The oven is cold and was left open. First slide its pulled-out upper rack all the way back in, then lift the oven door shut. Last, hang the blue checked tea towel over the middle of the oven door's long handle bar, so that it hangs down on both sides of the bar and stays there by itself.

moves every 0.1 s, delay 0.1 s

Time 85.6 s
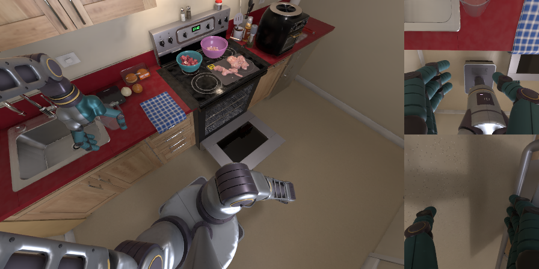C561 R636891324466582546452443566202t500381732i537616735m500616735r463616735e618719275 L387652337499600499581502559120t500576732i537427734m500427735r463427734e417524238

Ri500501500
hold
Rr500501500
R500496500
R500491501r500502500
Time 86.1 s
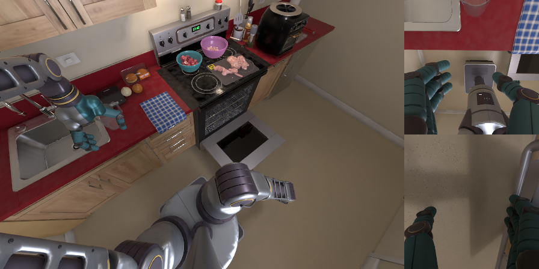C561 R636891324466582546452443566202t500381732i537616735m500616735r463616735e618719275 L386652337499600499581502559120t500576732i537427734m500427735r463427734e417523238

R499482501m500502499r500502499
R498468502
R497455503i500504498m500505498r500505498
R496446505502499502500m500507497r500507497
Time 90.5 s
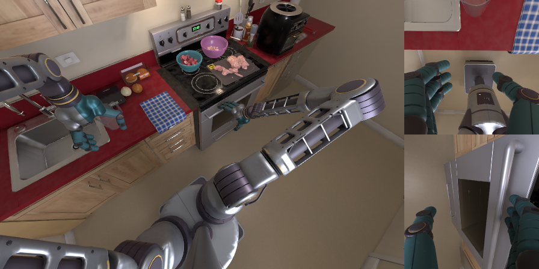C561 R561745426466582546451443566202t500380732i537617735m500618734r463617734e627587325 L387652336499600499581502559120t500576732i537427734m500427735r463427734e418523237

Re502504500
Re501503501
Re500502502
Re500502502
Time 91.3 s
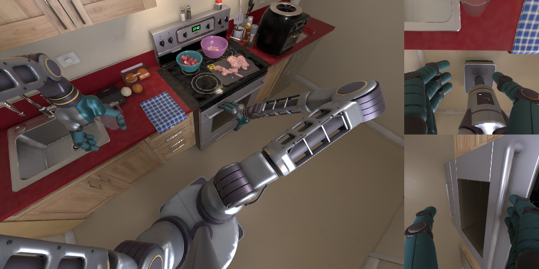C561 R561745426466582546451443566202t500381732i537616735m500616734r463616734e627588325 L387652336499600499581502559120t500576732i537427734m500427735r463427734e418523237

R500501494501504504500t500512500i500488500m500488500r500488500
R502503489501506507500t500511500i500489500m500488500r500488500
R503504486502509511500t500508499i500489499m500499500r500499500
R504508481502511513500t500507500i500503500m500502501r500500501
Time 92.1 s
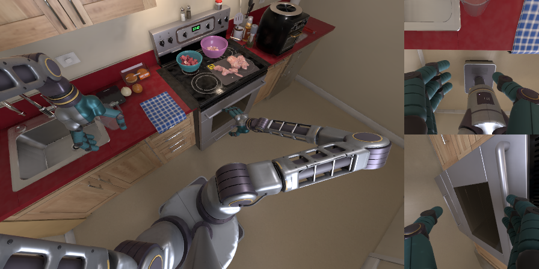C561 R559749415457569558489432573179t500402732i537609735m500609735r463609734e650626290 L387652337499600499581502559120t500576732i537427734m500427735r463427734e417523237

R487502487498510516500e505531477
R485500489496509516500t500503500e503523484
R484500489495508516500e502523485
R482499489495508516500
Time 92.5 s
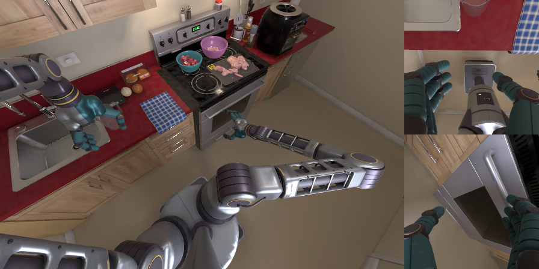C561 R553750411451561562516437576175t500406732i537609735m500609735r463609734e651638280 L387652337499600499581502559120t500576732i537427734m500427735r463427734e417523238

R481498489496507516500t500501500
R482498490496506514500t500501500
R484499491497506511500t500496500m500501500e499519490
R485499492497505510500t500495501i500497501m500498501r500496501e499513495
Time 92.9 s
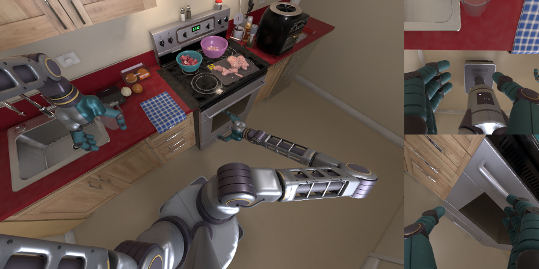C561 R546749408445554564537447577175t500407732i537609735m500609735r463609734e651649274 L387652337499600499581502559120t500576732i537427734m500427735r463427734e417523237

R488498493498504508500t500492500i500498500m500498500r500497500e499507499
R491498494498503507500t500499500i500493500m500493500r500492500e500502501
R491498494498502506500t500505499i500489499m500490499r500489499e499503503
R491499495498502506500i500489500m500490500r500489500e499505503
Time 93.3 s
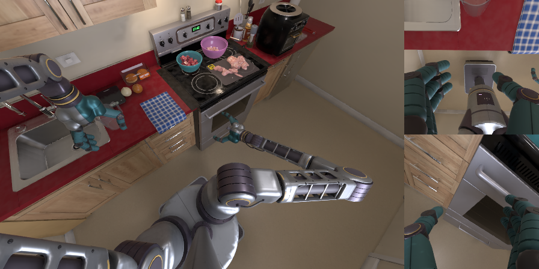C561 R541749405443550565547454576171t500403732i537601735m500602735r463600735e651652272 L387652337499600499581502559120t500576732i537427734m500427735r463427734e418523238

R491498496498502505500t500504500i500489500m500489500r500488500e499505503
R492498495498503505500t500502500i500488500m500489500r500487500e499505501
R492498495498503506500t500503500i500488500m500489500r500488500e499505500
R491499494498503506500t500505500i500488500m500489500r500488500e499506500
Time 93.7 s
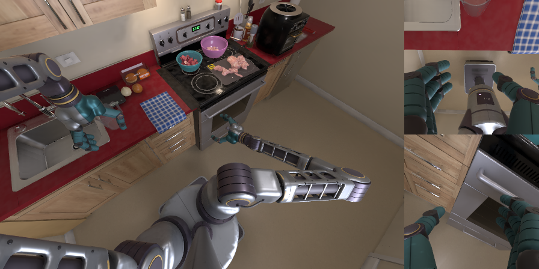C561 R538749404442547566553461575154t500407732i537587735m500589735r463585734e650654272 L387652337499600499581502559120t500576732i537427734m500427735r463427734e418523238

R491499495498503506500t500507500i500488500m500489500r500488500e499508499
R492499495498503506500t500507500i500488500m500489500r500488500e499508498
R491498494498504507500t500509500i500488500m500489500r500488500e499507499
R487498493497505509500t500509500i500488500m500489500r500488500e498511499
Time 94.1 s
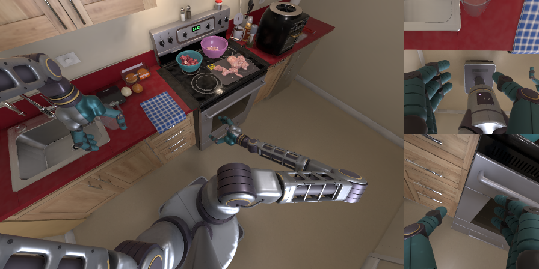C561 R534749402441544568561468573133t500415732i537573735m500576735r463571734e650657272 L387652337499600499581502559120t500576732i537427734m500427735r463427734e418523238

R482497491496506512500t500510500i500488500m500488500r500488500e497516497
R480496490496507514500t500510500i500488500m500488500r500488500e496519495
R478496489495508515500t500510500i500488500m500488500r500488500e494523495
R478497489495508515500t500510500i500489500m500488500r500490500e494525493
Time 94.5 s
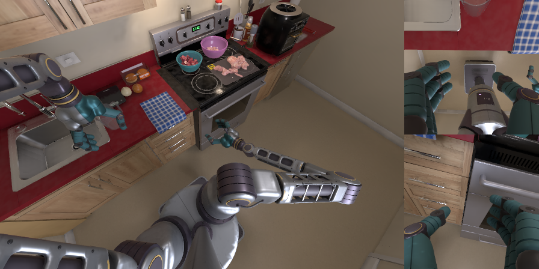C561 R525748399440536572573487567109t500425732i537558735m500562735r463557734e649664270 L387652337499600499581502559120t500576732i537427734m500427735r463427734e418523238

R477496489495508516500t500511500i500495500m500489500r500495500e493527492
R478495489495508516500t500512500i500495500m500495500r500497500e492527491
R478494488495508515500t500512500m500495500e491527492
R477493488495506515500t500512500e491525493
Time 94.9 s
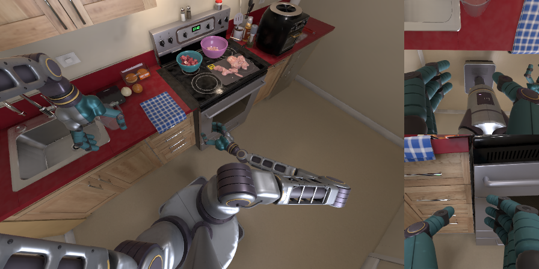C561 R516746395442528577581510557087t500438732i537551735m500553735r463551734e646674267 L387652337499600499581502559120t500576732i537427734m500427735r463427734e418523238

R477493489494504516500t500506499i500496499m500494499r500496499e492522494
R477493490494501517500t500501500i500499500m500499500r500499500e492520494
R478492490494500517500t500503500e492518495
R478492489494499517500t500508499i500498500m500498500r500497500e493517496
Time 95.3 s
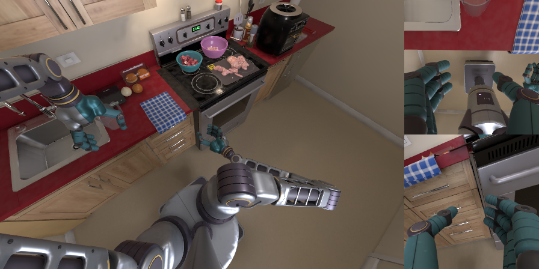C561 R506744391440520577578535552078t500444732i537549734m500549735r463550734e642683265 L387652337499600499581502559120t500576732i537427734m500427735r463427734e418523238

R478491489494499517500t500501500i500501500m500501500r500501500e495513504
R478491490494499517500t500501500e497507516
R478490490493500517500e499501527
R478489490494500517500e500498536
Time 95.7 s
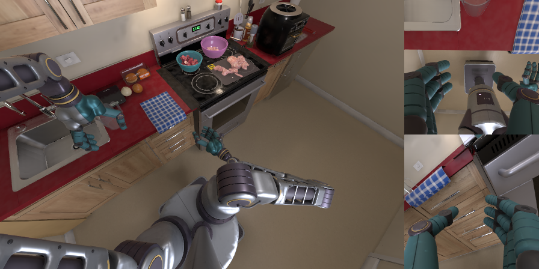C561 R497740387436511576565559547075t500447732i537550734m500550735r463550734e641686271 L387652337499600499581502559120t500576732i537427734m500427735r463427734e418523238

R478489489494499517500e499497541
R478489489494499517500e495499544
R478489490494500517500e493501545
R477488490494500517500e490504546
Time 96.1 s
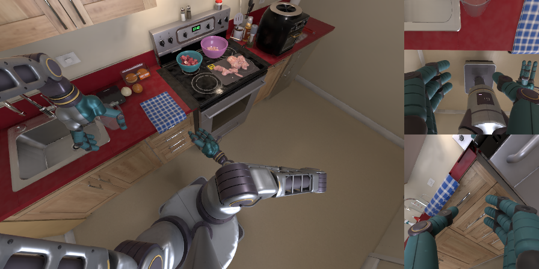C561 R487735383434501575547579540075t500447732i537550734m500550735r463550734e640686288 L387652337499600499581502559120t500576732i537427734m500427735r463427734e418523238

R477489490494500517500e487511537
R477489489494500516500e486520519
R477488489494500517500e485527504
R477488489494500517500e483530499
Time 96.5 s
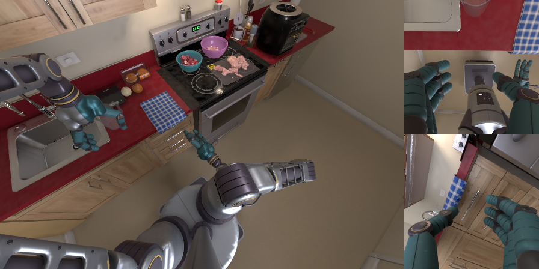C561 R478730378435491576524592532075t500447732i537550734m500550735r463550734e634693297 L387652337499600499581502559120t500576732i537427734m500427735r463427734e418523237

R477488489494500517500e482527506
R478488489494500517500e480521520 L500499499
R478489490494500516500e479522518
R480489493494500515500e480524507
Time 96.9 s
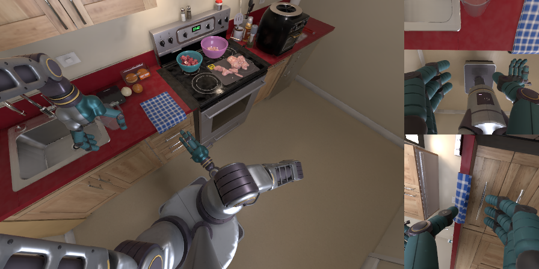C561 R469726374439481577499597523075t500447732i537550734m500550735r463550734e626704302 L387652337499600499581502559120t500576732i537427734m500427735r463427734e418523238

R482488497495500513500e482523501
R483484503497500508500e485516504
R482481510e488507517
R485482512e490497532
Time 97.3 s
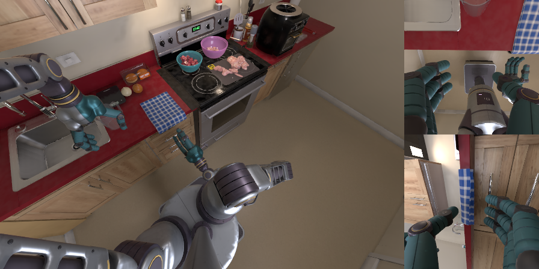C561 R461720377442477578486597518075t500447732i537550734m500550735r463550734e619712305 L387652337499600499581502559120t500576732i537427734m500427735r463427734e418523238

R490486510e493493530
R495491506
hold
hold
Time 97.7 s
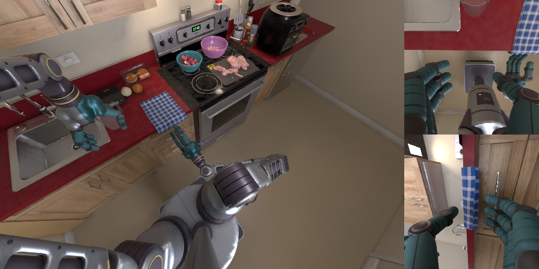C561 R458716380442478578487597518075t500447732i537550734m500550735r463550734e617710313 L387652337499600499581502559120t500576732i537427734m500427735r463427734e418523237

hold
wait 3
R500497498
hold
hold
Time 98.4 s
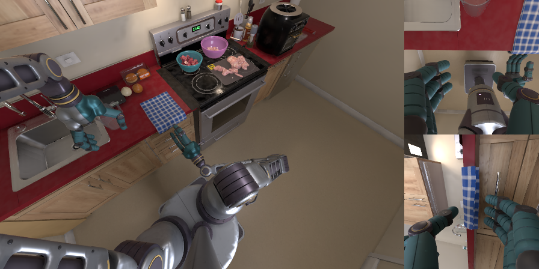C561 R458716379442477578487597518075t500447732i537550734m500550735r463550734e617710313 L387652337499600499581502559120t500576732i537427734m500427735r463427734e418523238

R496495503
R492493508500499500500
R488493514
R487494517
